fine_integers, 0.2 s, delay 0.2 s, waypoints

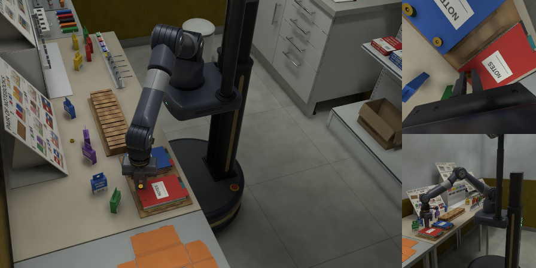R 407 490 45, 0 0 -100, -92 38 0, 14. Base. Camera 652 1420 1182, -32 -66 -68, -92 38 7
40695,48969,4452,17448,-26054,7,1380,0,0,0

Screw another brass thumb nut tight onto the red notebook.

40686,49049,4297,18179,-25540,21,2180,0,24,0
